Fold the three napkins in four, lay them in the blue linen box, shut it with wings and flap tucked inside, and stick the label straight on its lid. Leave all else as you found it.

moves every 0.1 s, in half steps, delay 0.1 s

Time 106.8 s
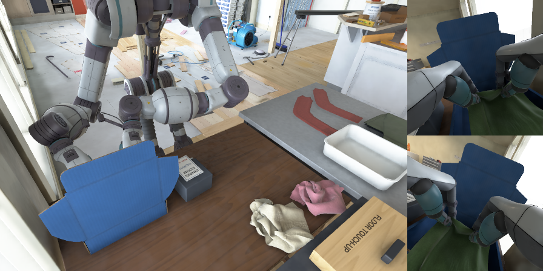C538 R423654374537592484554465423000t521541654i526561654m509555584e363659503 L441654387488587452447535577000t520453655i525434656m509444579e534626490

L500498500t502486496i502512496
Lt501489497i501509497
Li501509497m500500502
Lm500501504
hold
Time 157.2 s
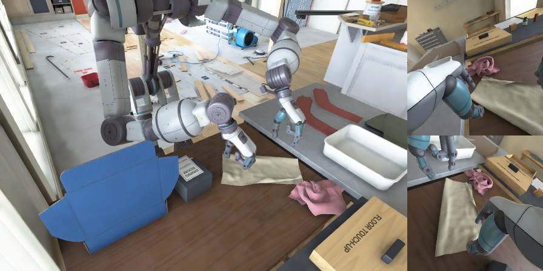C538 R536663420487597521583522448037t521518653i521598655m509555593e420649447 L585653446487598484428501570038t521482653i521402655m509445593e608586584

R516514493504486499500 L469498536495472503500
R518516492502488500500 L468500534497474503500
R518516494502488500500 L470500532497474503500
R518516492502488498500 L471502528497476503500
R516516491502490498500 L472500526497478503500
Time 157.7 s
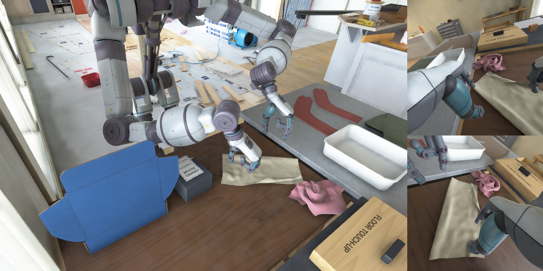C538 R541667418484596521588524459037t521518653i521598655m509555593e423647445 L578653454488597477413501550038t521482653i521402655m509445593e606590587

R516514491500490500500 L470500524497480503500e497512497
R516512493502490500500 L472500523498482502500e497510495
R511508496 L482502515500488502500
hold
hold
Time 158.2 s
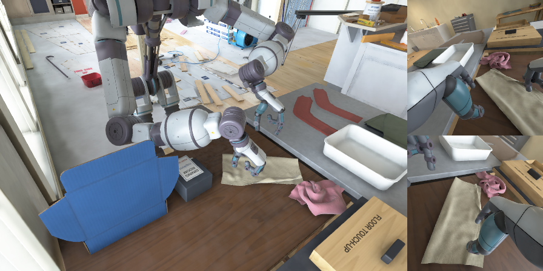C538 R544670417482596522591525467037t521518653i521598655m509555593e426646444 L572653460490596473406500535038t521482653i521402655m509445593e605593587

L498500500500500500500
hold
hold
R507506497
R513510497
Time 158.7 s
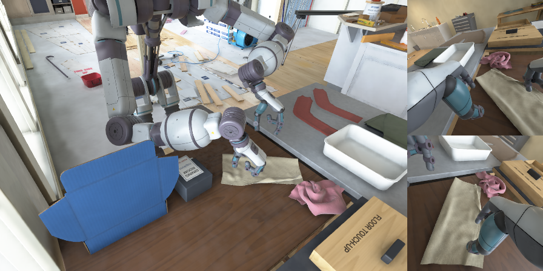C538 R544670417482596522591524467037t521518653i521598655m509555593e426646444 L571653460490596473406500534038t521482653i521402655m509445593e605594587

R517514496
R518512494498500500500
R520510494
R519508496
R521506497
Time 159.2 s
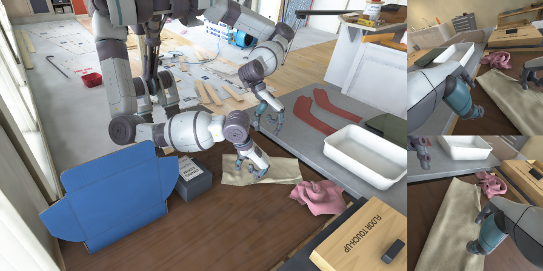C538 R548673415482596521591524467037t521518653i521598655m509555593e430645444 L571653460490596473406500534038t521482653i521402655m509445593e605594587

R521502497
R524500495e515488487
R524500495e511484480
R524502493e512480476
R525502491e515480481
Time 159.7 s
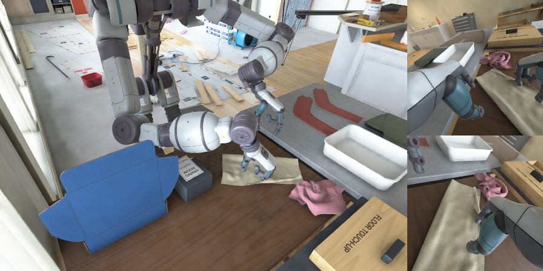C538 R554674414482596521591524467037t521518653i521598655m509555593e434643442 L571653460490596473406500534038t521482653i521402655m509445593e605594587

R526500492e519484488
R528500494e524488495
R530502494
R530498492
R530500494
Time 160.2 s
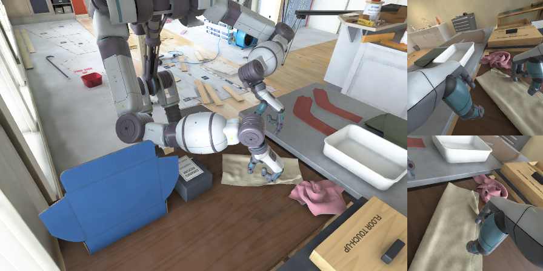C538 R561674412482596521591524467037t521518653i521598655m509555593e439639439 L571653460490596473406500534038t521482653i521402655m509445593e605594587

R530500494
R530500496
R531500497
R529500498
R530498496
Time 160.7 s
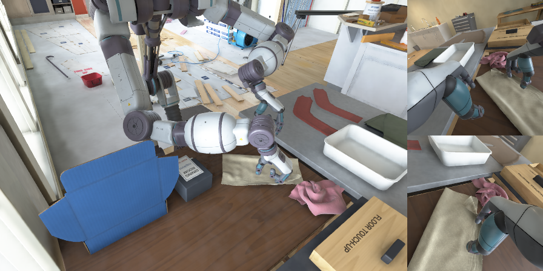C538 R568674411482596521591524467037t521518653i521598655m509555593e447636439 L571653460490596473406500534038t521482653i521402655m509445593e605594587

R529498498
R530500496
R527502498
R528500496
R528500496
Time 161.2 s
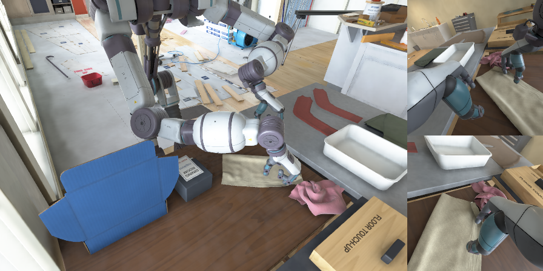C538 R576674410482596521591524467037t521518653i521598655m509555593e454633439 L571653460490596473406500534038t521482653i521402655m509445593e605594587

R526500495
R523500497
R524500495
R522498493
R522500495
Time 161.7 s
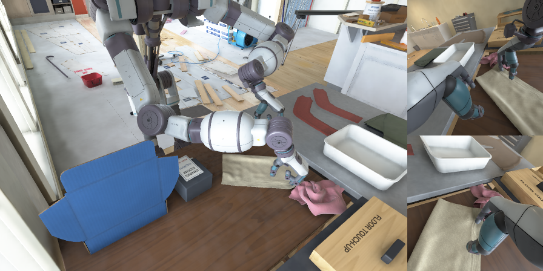C538 R582674409482596521591524467037t521518653i521598655m509555593e460629440 L571653460490596473406500534038t521482653i521402655m509445593e605594587

R522500495
R522500495
R520498492
R518500494
R511500496
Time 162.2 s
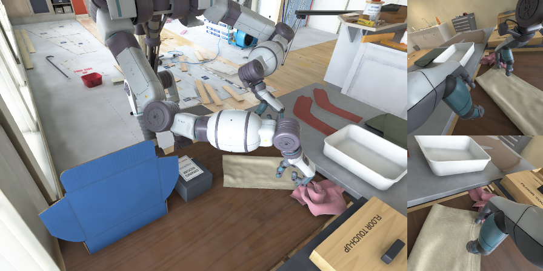C538 R587674407482596521591524467037t521518653i521598655m509555593e466626440 L571653460490596473406500534038t521482653i521402655m509445593e605594587

hold
hold
hold
R496488499500498498500 L500506492500496500500
R490474500501496494500 L498512481500490500500
R484464498502494492500 L496516472500484500500
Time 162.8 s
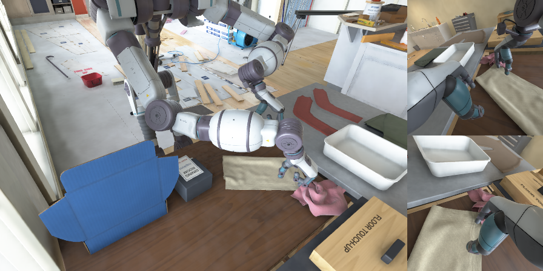C538 R588673407482596521591524467037t521518653i521598655m509555593e467625440 L571653460490596472406500534038t521482653i521402655m509445593e604594587

R480466498502492492500 L497518467500482500500
R474470496502490490500 L496522462500480500500
R466478496503488488500 L496526456500478498500
R449488491503488486500 L491530447500480498500
R436492484503488484500 L489530440500484498500e478538423
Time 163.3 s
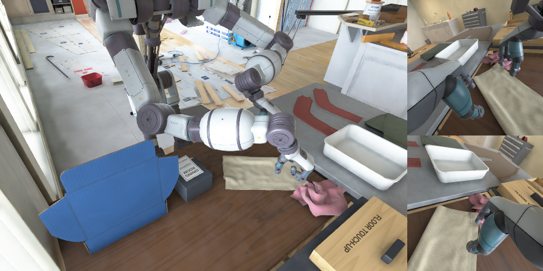C538 R583665407489597521595516474037t521518653i521598655m509555593e459629437 L571658451494596471402499519038t521482653i521402655m509445593e601603574

R427498479505488485500 L487530438500486500500e478534425
R429498480506488483500e415520479 L487530440500486500500e475532429
R444498483505490485500e427512479 L489534450500486500500e473532439
R461500491505490487500e447508488 L491534459498488498500
R482510498 L494536472500492498500
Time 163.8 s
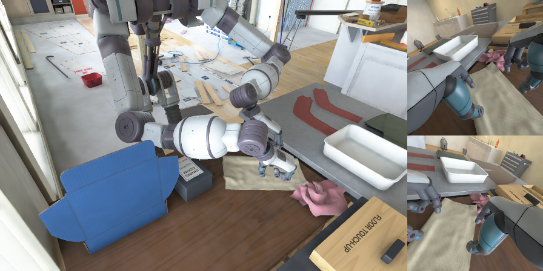C538 R567664402500597522599503484037t521518653i521598655m509555593e439635434 L568666437498596471400499506038t521482653i521402655m509445593e595612556

R494518501 L498534481
R502524502500500498500 L499530487
R501526504 L497528493
R500518502500500500500 L497518495
hold
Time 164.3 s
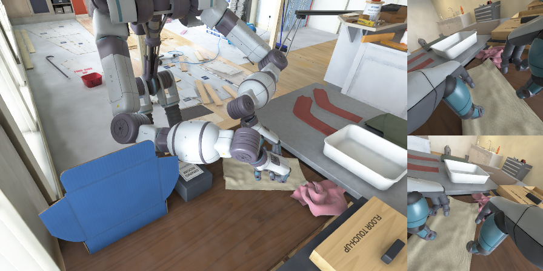C538 R565668403504597524599499487037t521518653i521598655m509555593e435637435 L567674432499596471400500502038t521482653i521402655m509445593e591617551

hold
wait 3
L500500500
L500502500
hold
L500504500
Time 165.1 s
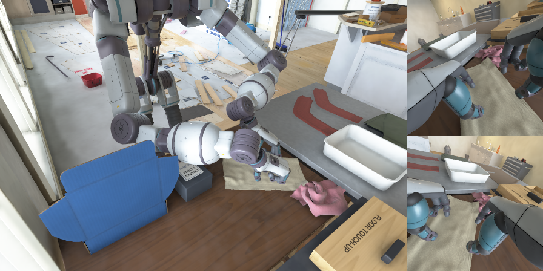C538 R565669403503597524599500487037t521518653i521598655m509555593e435637435 L567675431499596471400500502038t521482653i521402655m509445593e590618551

hold
hold
L500502500
L499502504
L500502508500502500500
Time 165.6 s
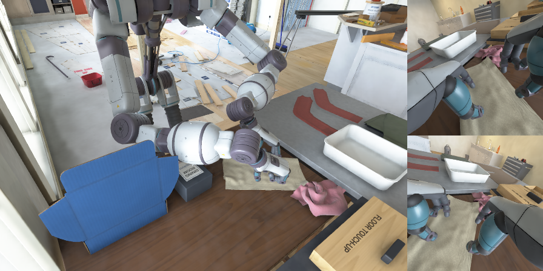C538 R565669403503597524599500487037t521518653i521598655m509555593e435637435 L567676431499596471400500502038t521482653i521402655m509445593e590618551

L499502514
L500502516500504500500
L498504518
L500502520498504500500
L499504522500504500500
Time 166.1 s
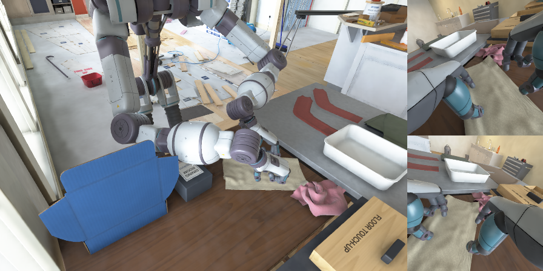C538 R565669403503597524599500487037t521518653i521598655m509555593e435637435 L567676435499596471400500504038t521482653i521402655m509445593e591617554

L501502523500506500500
L498502520
L498502518500504500500
L499502514
L500502510500502500500
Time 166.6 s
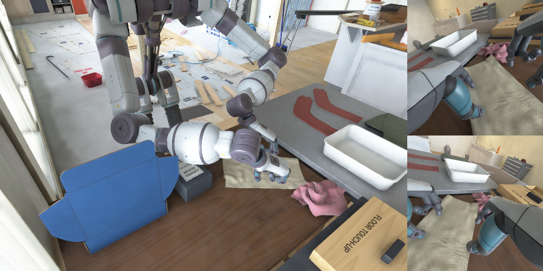C538 R565669403503597524599500487037t521518653i521598655m509555593e435637435 L566677440498596471400500508037t522482653i521402655m509445593e592617560

L501502506
hold
hold
hold
R487496503498502500500t500506500i500496500 L500498500
R472494506496504501500t500509500i500493500 L500494500t498500500
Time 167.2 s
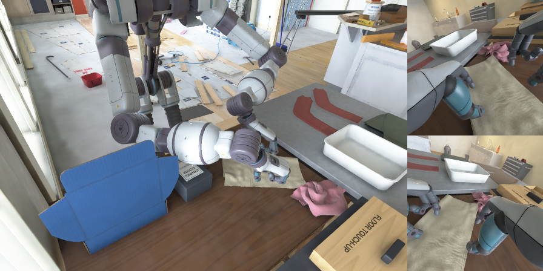C538 R565669403503597524599500487037t521518653i521598655m509555593e435637435 L566677441497596471400500509037t522482653i521402655m509445593e593616562

R461492508494506501500t500512500i501490500 L500490500t498500499
R457492509494508501500t500505500i500495500 L500486500t499500500
R453494510493510503500t500503500i500495500 L500484500t501500500
R446496511493510503500i500498500 L500482500
R444496512491510502500t501504499i501494499m500500498 L500478500t501500500
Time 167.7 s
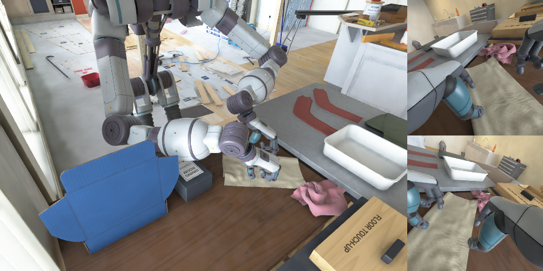C538 R556667404504598518598500481023t521529653i522589655m509555593e425641436 L566675441498596471400500509037t521482653i521402655m509445593e593616562

R440498511491510502500t500502500i500498500m499500500 L500474500
R442500514489512504500t500502500i500498500 L501470504500502500500e511482505
R444504512491512504500t500505499i500496499m500500498 L506470512500504500500e516476512
R447508515491510504500t500501500i500499500m500500501 L511466525500506500500
R450514511491510504500t500499500 L514466538500508500500
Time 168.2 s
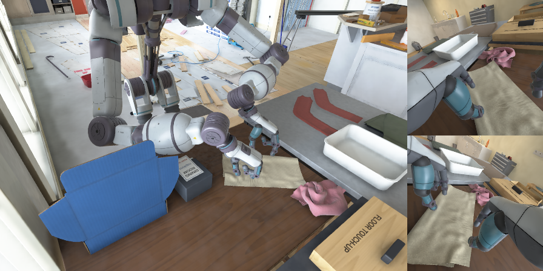C538 R542667407503599510596500472017t521532653i523585654m508554592e410645440 L567668442497596470401500510037t521482653i521402655m509445593e595612563

R455516510491510504500m500500502 L518466547500506500500
R461518510493510503500 L521470552500506500500
R469518509495508503500 L519472551502506502500
R474520508495506503500 L520474548
R478516505495506503500 L517476543500504500500e516462547
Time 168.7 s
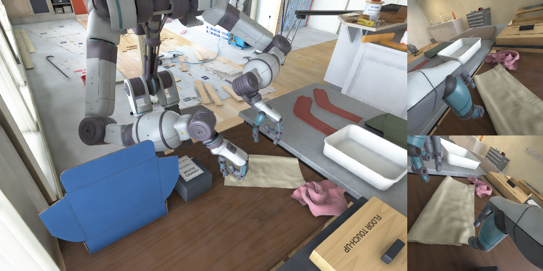C538 R531671410502600503593500464018t521531653i523585655m508554593e399648444 L571660454496596471401500516037t521482653i521402655m509445593e600605576

R483516504495504503500 L514482538500504500500
R491508502 L509486523
R496504501 L504494509
hold
hold
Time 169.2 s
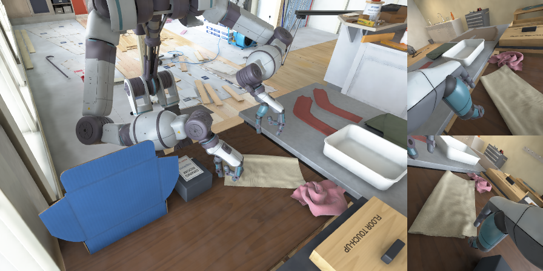C538 R527674411500600500592500461018t521531653i523585655m508554593e396649446 L574656461495596471402500518037t521482653i521402655m509445593e603599584

hold
R500504500500502500500
R500510498
R498514498
R498512498
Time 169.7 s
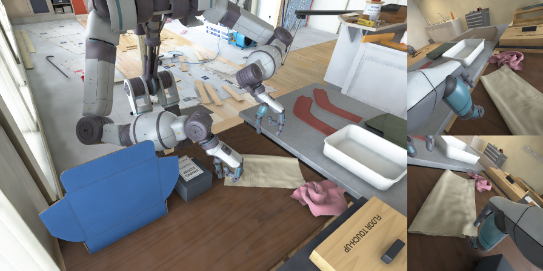C538 R527675410500600500592500460018t521531653i523585655m508554593e396649447 L574656461495596471402500518037t521482653i521402655m509445593e603599584

hold
R500502500
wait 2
R500502500
R500504500
R500508500
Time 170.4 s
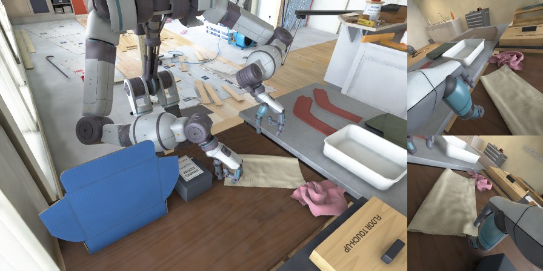C538 R527676410500600500592500460018t521531653i523585655m508554593e395649447 L574656461495596471402500518037t521482653i521402655m509445593e603599584

R500508500
R500510500i500501500
hold
hold
Ri500501501
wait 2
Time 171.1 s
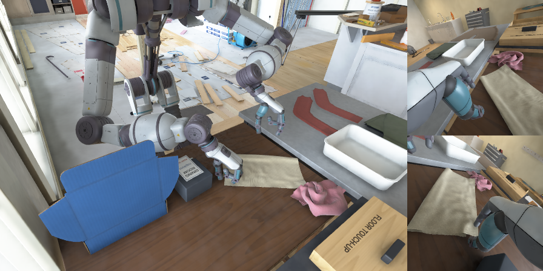C538 R527677410501600500592499460018t521531653i523584655m508554593e395650447 L574656461495596471402500518037t521482653i521402655m509445593e603599584

Ri499502500
Rt500501500i500499500
R500508500t500505500i500496500
hold
Ri500495500
R498508502t500504500i501495500
Ri501494500
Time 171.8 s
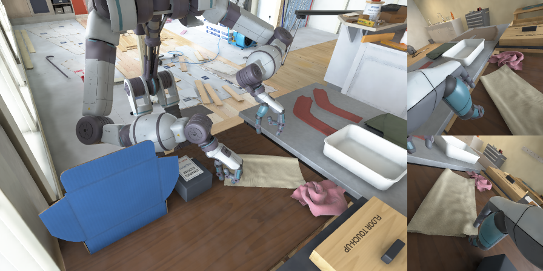C538 R528677410501600500592499460012t521536653i523582655m508554593e395650447 L574656461495596471402500518037t521482653i521402655m509445593e603599584

Rt500504500i501494500
R498506500t500504500i501493500
Rt500504500i501493499
Rt500504500i501493499
Rt500504500i501494500
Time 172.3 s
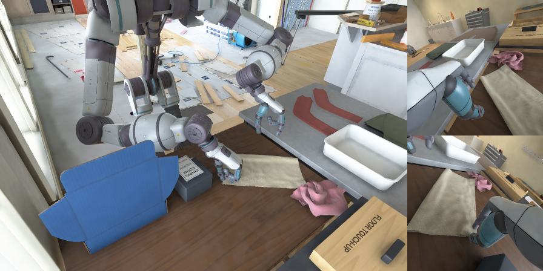C538 R527677410501600500592499460002t522542653i524574655m508554593e395650447 L574656461495596471402500518037t521482653i521402655m509445593e603599584

Rt500504500
R498508502t500504500i501495500
Rt500504500i501493499
Rt500504500i501493499
Rt500504500i501494499
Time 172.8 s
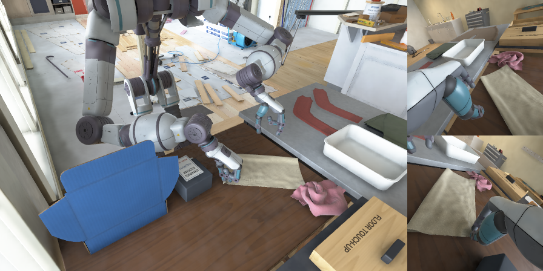C538 R527677410501600500592499460000t522547653i525567655m508554593e395650447 L574656461495596471402500518037t521482653i521402655m509445593e603599584

Rt500504500i501495499
Rt499505500
Rt499505500i500496499
Rt500504499i500497499
Rt501506498i501493498m500500499
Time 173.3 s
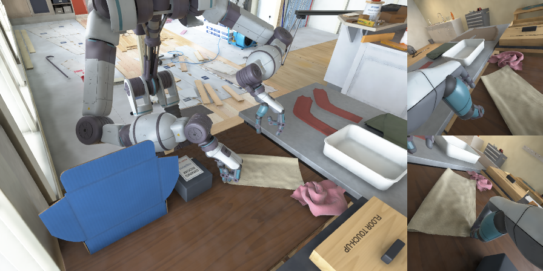C538 R527677410500600500592500460000t521550654i525566655m508554593e395649447 L574656461495596471402500518037t521482653i521402655m509445593e603599584

Rt501509496i502489496m500499496
R500506498t501511496i502488496
Rm500500496
Rm500500496
R500508500m500500496
Rm500500496
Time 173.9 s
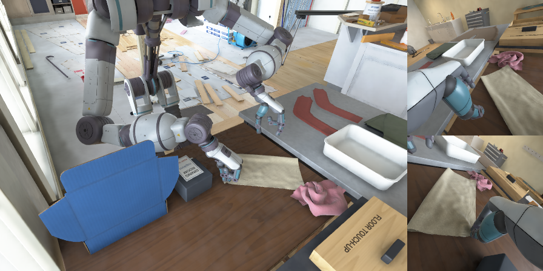C538 R527677410500600500592500460000t521550654i526564655m508554588e395649447 L574656461495596471402500518037t521482653i521402655m509445593e603599584

Rm500500496
Rm500500496
Rm500500496
Rm500501497
hold
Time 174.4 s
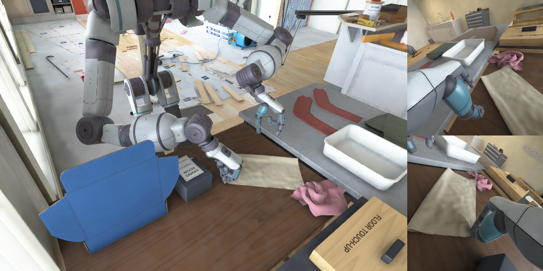C538 R527677410500600500592500460000t521550653i526564655m509554581e396649447 L574656461495596471402500518037t521482653i521402655m509445593e603599584

Rm500502498
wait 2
R500496500
R500488500
R502478500
R503470503
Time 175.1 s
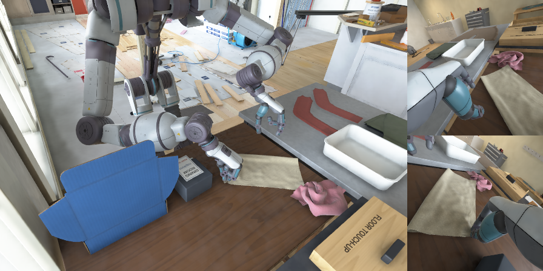C538 R527675410500600500592500460000t521550653i525565655m508556578e396649447 L574656461495596471402500518037t521482653i521402655m509445593e603599584

R507464506
R508462508
R511460513
R513460517
R514466521t501505499i500496499m500499503
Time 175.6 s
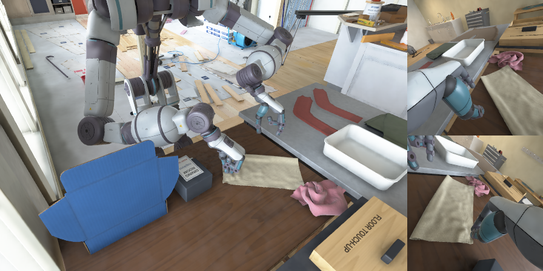C538 R529666412500600500592500460000t521550653i525565655m508556578e398648445 L574656461495596471402500518037t521482653i521402655m509445593e603599584

R514472521t501504499i500498499m500498506
R512478519t501502499i500499500m500498508
R509482514t501503499m500499507
Rt501504499i501496499
R503496503t501504499
